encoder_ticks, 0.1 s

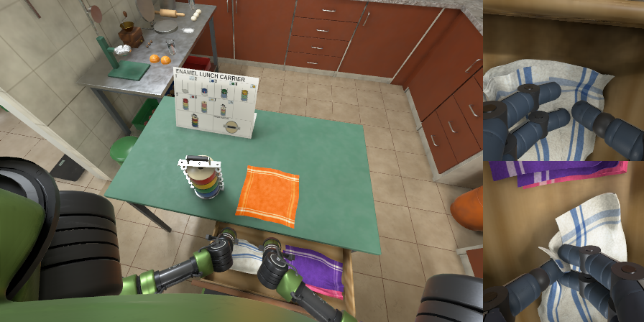R joints -63 -31 112 -39 -66 -106, 231 -68 767, 0 0 -100, -100 0 0, 0, tips 0 -6 144, 12 4 146, -12 2 145. L joints -54 -33 108 -38 -56 -110, 237 99 738, -1 0 -100, 100 0 -1, 4, tips 0 15 137, 12 -11 147, -12 -1 143. Torso joints 679. Base. Camera 98 14 1670, 52 11 -85, 21 -98 0
1333,1698,3323,1604,1295,846,0,0,-6,144,12,4,146,-12,2,145,1435,1677,3279,1618,1407,793,4,0,15,137,12,-11,147,-12,-1,143,679,0,0,2048

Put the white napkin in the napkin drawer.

1334,1698,3323,1605,1295,846,0,0,26,120,12,-24,128,-12,-25,128,1457,1689,3264,1623,1422,775,33,0,28,139,12,-24,149,-12,-22,149,679,0,0,2048
